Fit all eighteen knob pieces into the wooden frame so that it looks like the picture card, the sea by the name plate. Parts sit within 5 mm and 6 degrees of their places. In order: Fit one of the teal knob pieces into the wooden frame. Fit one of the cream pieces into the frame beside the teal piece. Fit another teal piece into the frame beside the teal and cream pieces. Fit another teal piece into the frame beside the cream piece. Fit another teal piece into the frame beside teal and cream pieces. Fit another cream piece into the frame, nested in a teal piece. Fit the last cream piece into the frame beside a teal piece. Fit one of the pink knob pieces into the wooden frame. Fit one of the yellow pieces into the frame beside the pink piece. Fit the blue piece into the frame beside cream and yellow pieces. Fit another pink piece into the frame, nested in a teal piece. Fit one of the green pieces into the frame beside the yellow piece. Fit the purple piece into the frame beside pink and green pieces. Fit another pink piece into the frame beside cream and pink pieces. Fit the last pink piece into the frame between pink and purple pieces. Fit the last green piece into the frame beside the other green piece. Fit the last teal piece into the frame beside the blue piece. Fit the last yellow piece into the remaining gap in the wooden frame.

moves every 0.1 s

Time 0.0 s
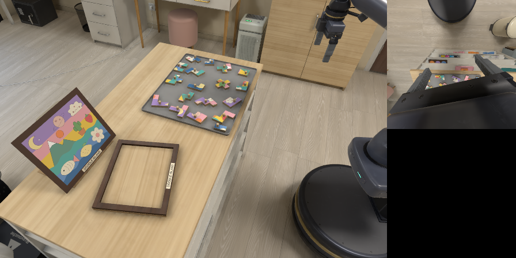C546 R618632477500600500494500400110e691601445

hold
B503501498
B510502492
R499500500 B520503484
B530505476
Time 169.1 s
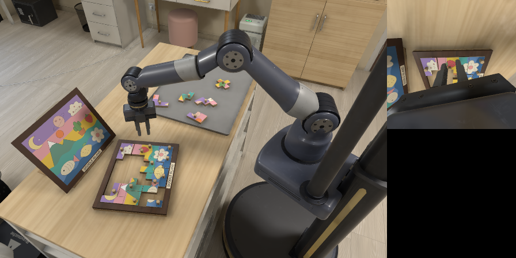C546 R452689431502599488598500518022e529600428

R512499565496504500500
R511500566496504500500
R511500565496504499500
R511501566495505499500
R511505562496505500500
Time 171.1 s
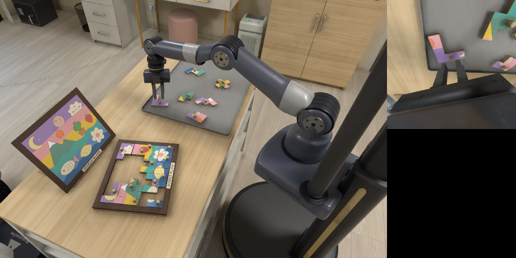C546 R460697490502597475600500505022e530622462

hold
R501504499
R502509498
R502513498
R501513499
R501509499
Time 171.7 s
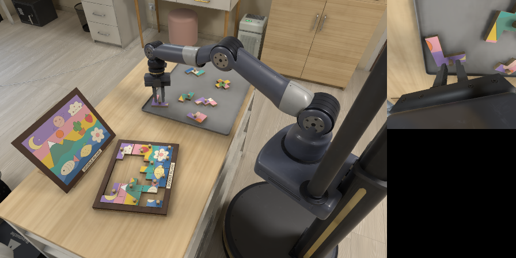C546 R460702489502597475600500505022e529624462

R501504500
hold
hold
R501499500500501500477
hold
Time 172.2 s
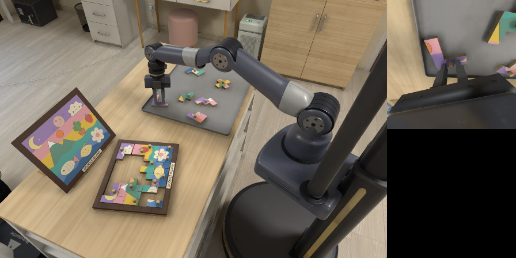C546 R460703489502597475600499504020e529624462

hold
hold
hold
hold
R501494500
R501488499
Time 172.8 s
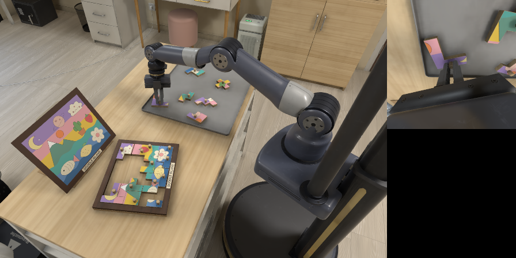C546 R460703489502597475600499504010e529624462

R500480498
R500474495500502500500
R497473486500506500500
R492477474500510500500
R487486460500516500500
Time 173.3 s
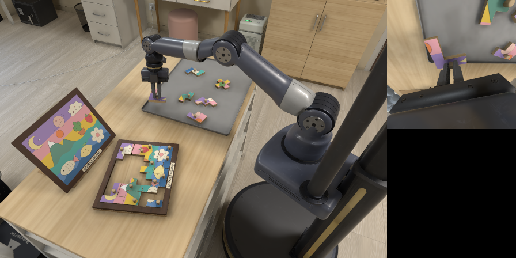C546 R458691483499597475600499495010e530615458

R484493449500521500500
R482497442500524500500
R480498439500526501500
R479498437500527501500
R480499437499527500500
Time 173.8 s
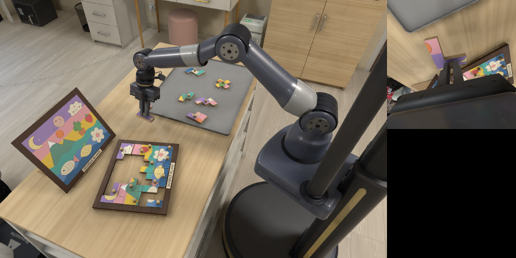C546 R448689451487597478587500451010e530602440

R480499437499526500500
R480498438500526500500
R480499436500527500500
R479499436500527500500
R479499436500527500500
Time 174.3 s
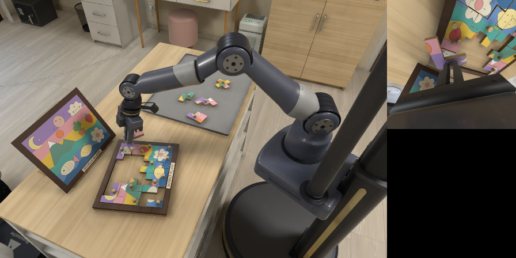C546 R437689415479597487552500415010e527600420

R480500438499527501500
R481502441499526501500
R482505445500523500500
R486508455500519500500
R491508469500514501500
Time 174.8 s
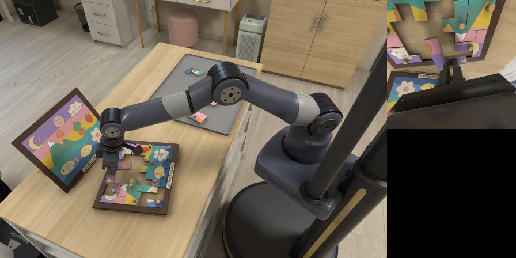C546 R427692384475597497510500401010e522612402

R495506483499508501500
R498504492499503500500
hold
hold
hold
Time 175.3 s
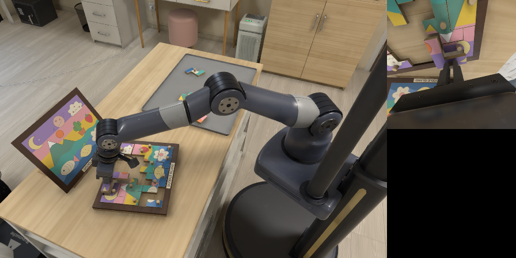C546 R425694379474597498503499400010e521616398

hold
hold
R501498501
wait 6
R501501501500501500500
R501503501501503500500
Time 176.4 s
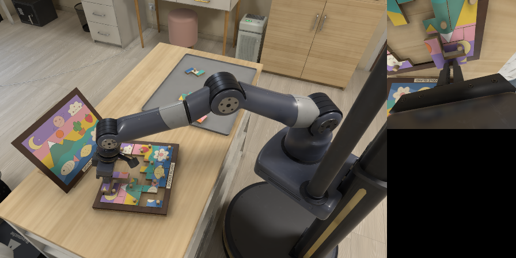C546 R425695380474597499502499400010e520616399

R501504500501503500500
R501504500
R501504501
R502504501
R502504500
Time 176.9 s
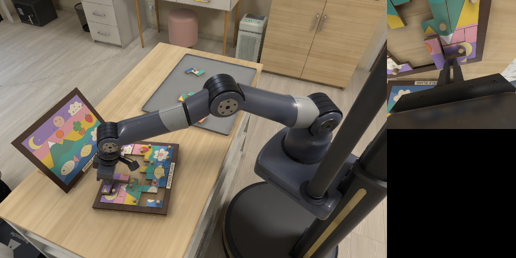C546 R425697380474597500500500400010e520617398

R501503500
R501503500
R501502500
R501502500
R501502500
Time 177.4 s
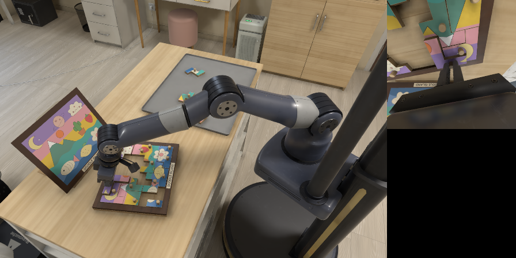C546 R425699380474597500500500400010e520618398

R501503500
R501503499
R501503499
R501502500
R502502500
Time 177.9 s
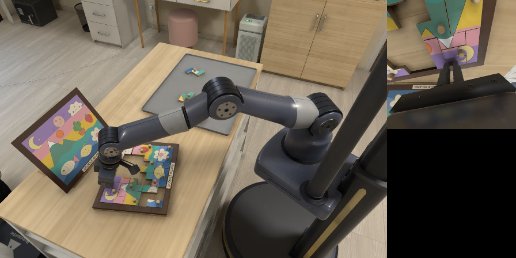C546 R425701379474597500500500400010e519619398

hold
hold
R501500500500500500512
hold
hold
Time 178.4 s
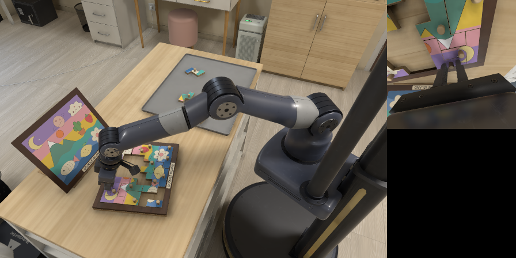C546 R425702379474597500500500400022e519619398

hold
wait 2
R502495500
R502490501
R502482502
R504477504500499500500
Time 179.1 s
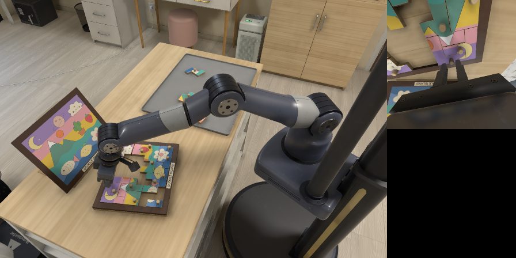C546 R426696380474597500500500400022e520617398

R510477511500495499500
R518480521500491498500
R527487533500486498500
R535493541500482497500
R540497548500480497500
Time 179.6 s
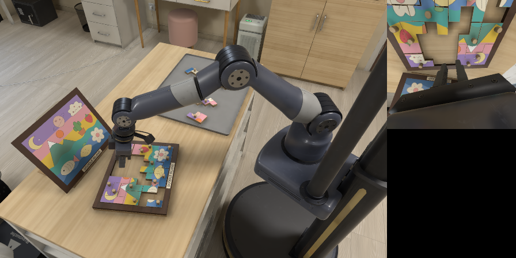C546 R438689396478597494524500403022e527601407

R542499550501478497500
R544499552502477496500
R544499551502478496500
R542499551502478497500
R543499552502477497500
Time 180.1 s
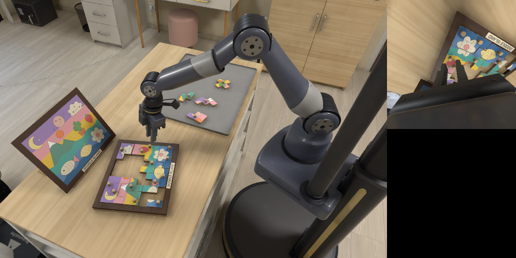C546 R461689425487599490562500422022e539587422

R543499550502478497500
R543499551503478497500
R543499553503477497500
R543499552503477498500
R543499551504478498500
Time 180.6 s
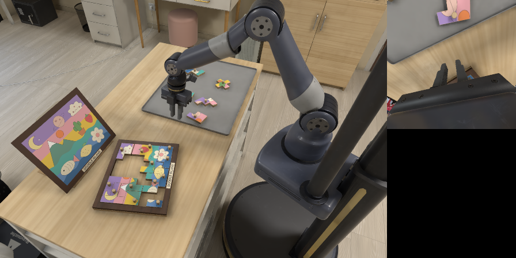C546 R484689454495600491589500454022e549581435

R543499551504478498500
R543500552504477499500
R542502551504477499500
R540506549504479499500
R537510545504481499500
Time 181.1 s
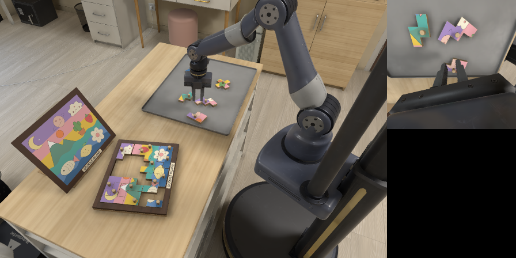C546 R506691482500600497600500494022e558578446

R530513536503485500500
R521514525502489500500
R513512515502493500500
R505508506
hold
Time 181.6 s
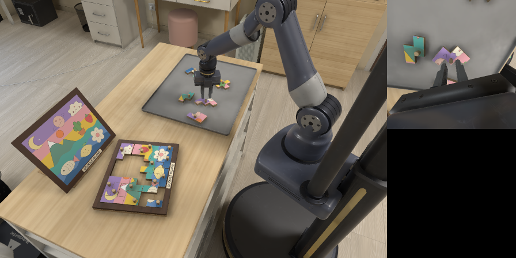C546 R513698492500600500600500509022e560580453

hold
R500499500
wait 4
R501500499
hold
hold
hold
R500504500
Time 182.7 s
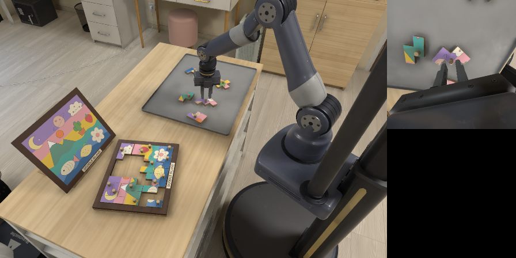C546 R513698492500600500600500509022e560580453

R500510500501499500500
R500513500
R501513500
R501509500
R501504500
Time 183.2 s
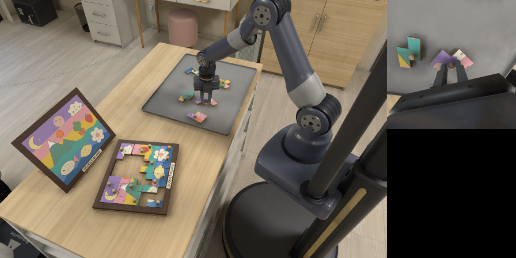C546 R513704492500600501600500510022e557583455

hold
hold
R501499500500500500478
hold
hold
hold
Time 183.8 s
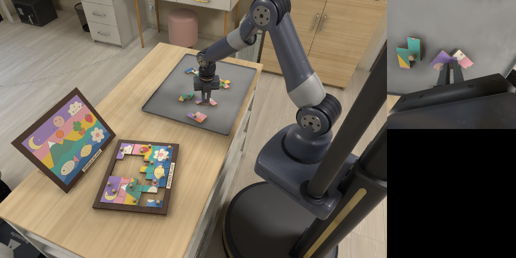C546 R513704493500600501600500510011e557583455

R501500499
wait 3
R501495500
R501489500
R500480499
R498474496500499500500
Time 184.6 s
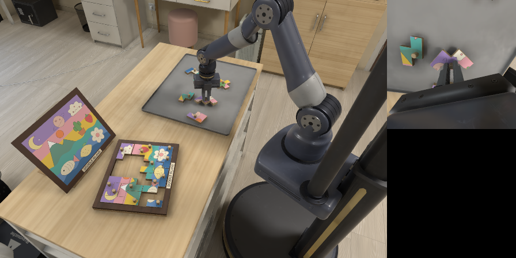C546 R513700492500600501600500510010e559581454

R491473490500497500500
R484478482500495500500
R475486472500493500500
R468494464499490500500
R462498459499488500500
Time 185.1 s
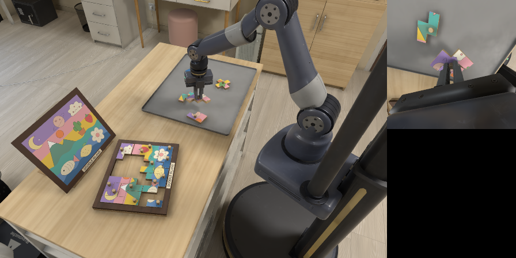C546 R502690480500600501598500521010e558578445

R460499456500488500500
R459499455500488501500
R460500455499488501500
R460500455499488500500
R460499456500488500500
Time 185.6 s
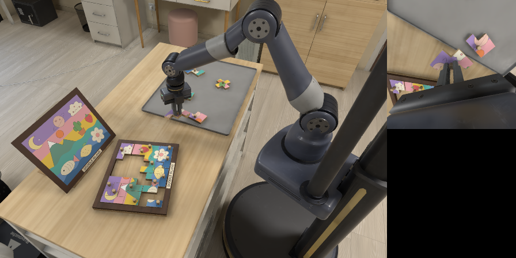C546 R480690455501600501590499543010e546583434

R460499456500488501500
R459499455499487501500
R460499457499488500500
R459500456500488500500
R460500456500488501500
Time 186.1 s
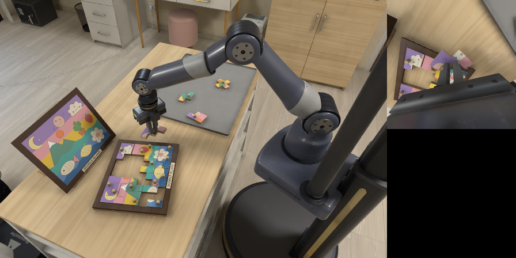C546 R458690430501600501578499563010e533594423

R460500455499487501500
R462503458499488501500
R465506462500490501500
R473507470500492500500
R481507478499494500500
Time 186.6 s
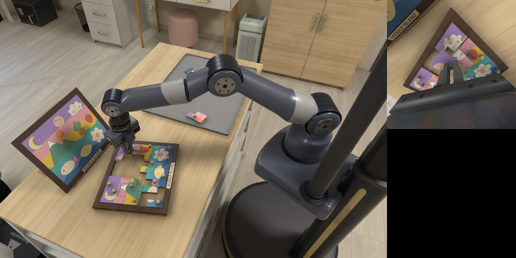C546 R438693408501600501563499578010e520613412

R489506488499496501500
R496503495
hold
R501499500
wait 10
R502500501500499500500
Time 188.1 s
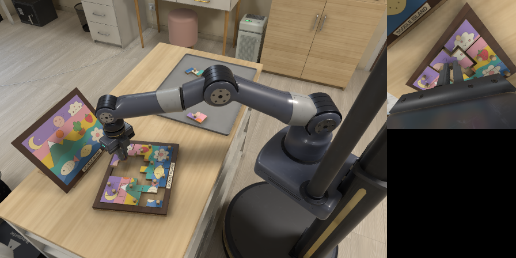C546 R435695404500600500560500580010e518618411

R502502501501498500500
R502504501501498500500
R502505500
R501505500
R501504500
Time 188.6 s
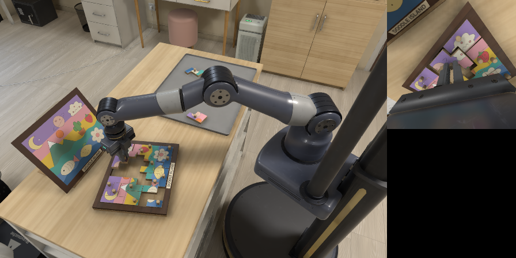C546 R435697404500600501559499581010e518619411

R501503500
R501503500
R501502500
R501502500
R501502500
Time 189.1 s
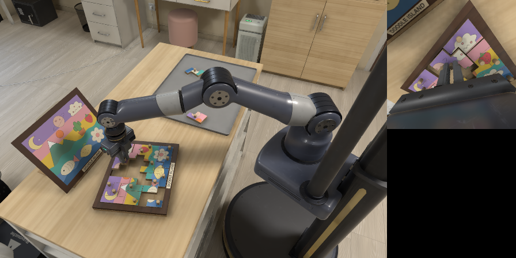C546 R435699404500600501559499581010e517620410

R501503501
R501503501
R501504501
R501503501
R501502501
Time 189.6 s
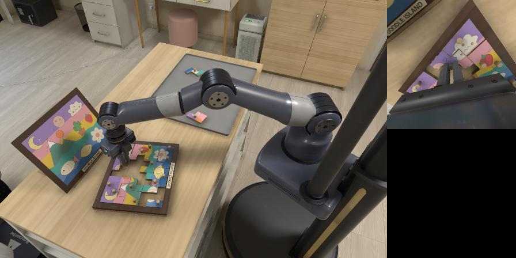C546 R435702405500600501559499581010e517621411

R501501501
R501500500
hold
R501500500
hold
R501500500500500500512
hold
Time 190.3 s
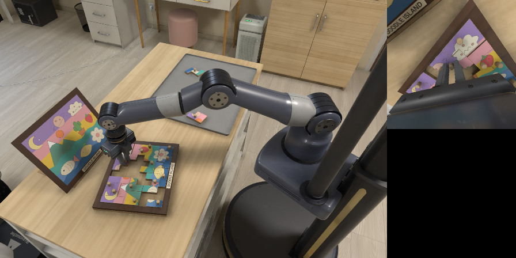C546 R435702405500600501559499581020e517622411

hold
hold
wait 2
R501495500
R501490500
R502482501
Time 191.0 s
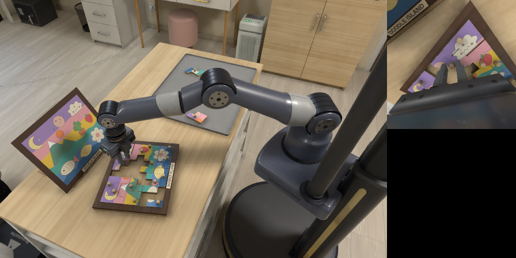C546 R435700405500600501559499581022e517621411

R505477503
R512476509
R519480517501501501500
R529487526501502502500
R538493533501502502500
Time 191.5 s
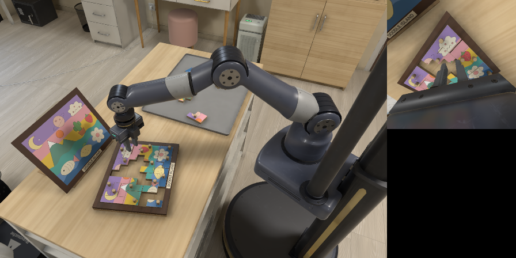C546 R445690414498600502560500580022e524605414

R543497538502502502500
R544499539502502502500
R546499540502502502500
R548498542502502502500
R547499541502502501500
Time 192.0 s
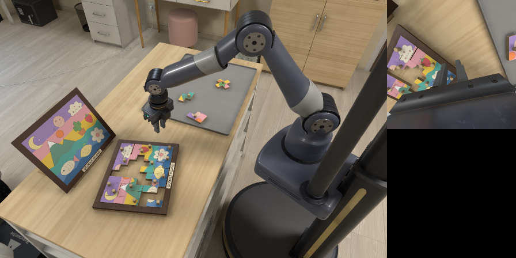C546 R469690437494600505563500578022e540585424

R546499541501503501500
R546500541502503502500
R545501540502502502500
R543505538502502501500
R540509535502502501500
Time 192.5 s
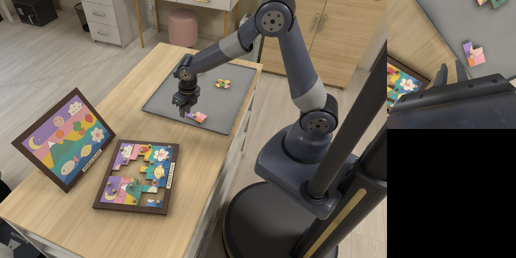C546 R492692459491599508566500575022e555576433

R533512529502502501500
R523513520
R513511511
R506507505
hold
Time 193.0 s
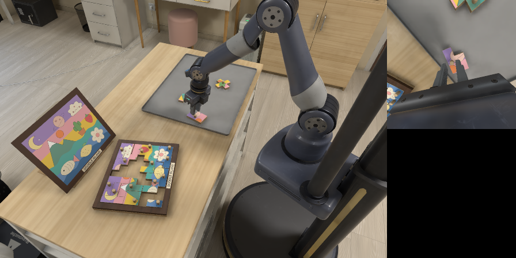C546 R501697468490599509567500574022e557576438

R501500500
hold
R501500500500500501500
hold
R501499500
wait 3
R500500500
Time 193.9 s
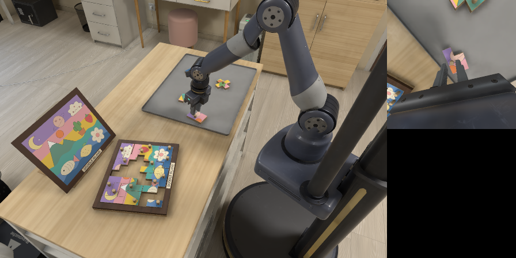C546 R501697468489599509567500574022e557576438

hold
hold
hold
R501504499
R501509499
R501513500
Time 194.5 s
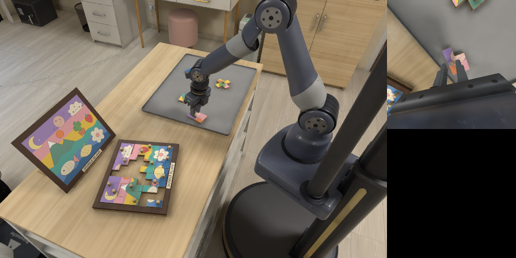C546 R500700467489599509567500574022e556577439

R501513500
R501509500
R501504500
hold
hold
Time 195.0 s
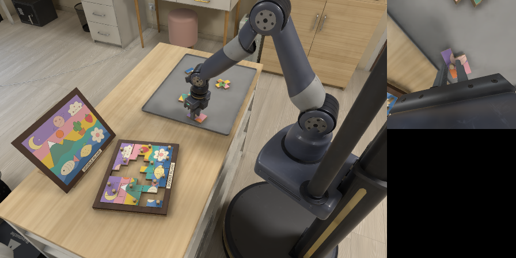C546 R500704467490599509567500574022e553579440

R501499500500500500477
hold
hold
hold
hold
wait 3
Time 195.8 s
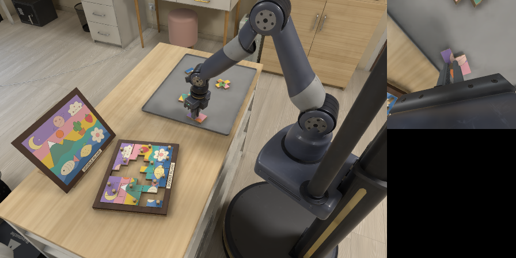C546 R500704467490599509567500574011e553579440

R501495500
R500489500
R499480499
R498474496500499500500
R491473489500498500500
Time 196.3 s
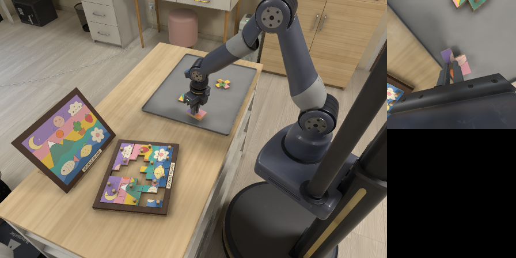C546 R500696467489599509567500574010e557575437

R482477480500496500500
R472485469500494500500
R464494460500492500500
R458499455500491500500
R456499452499490500500
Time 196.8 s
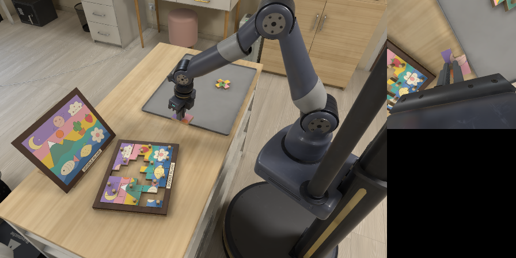C546 R483690448489599509558499582011e552577428

R456499451499490500500
R455500451500490501500
R455500451500490501500
R455499450499490500500
R456499452499490500500
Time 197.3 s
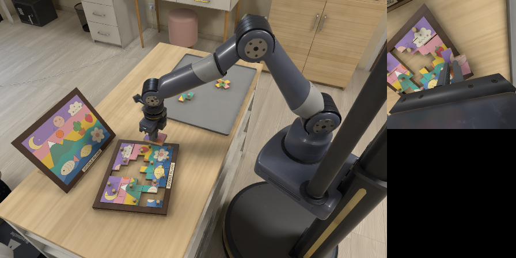C546 R459690420488599506541499591011e538587417

R456501452500490501500
R458504454500491501500
R460506457499491500500
R469507467499493500500
R479508476500495501500
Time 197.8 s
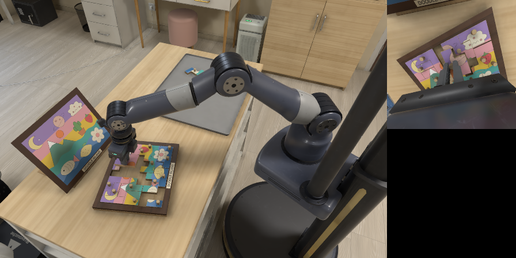C546 R437692396488599504525499597011e524607405

R488506487
R495503495
R499500499
hold
hold
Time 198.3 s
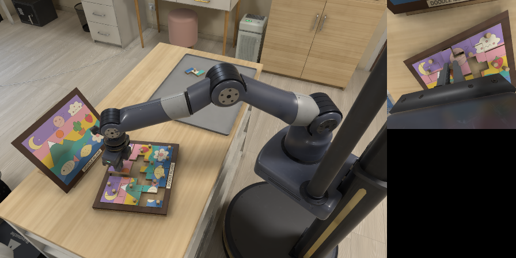C546 R434694392487599504523499597011e521612403

hold
hold
hold
R502499501
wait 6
R501500501500499500500
R501502501500498500500
R501504501500498501500
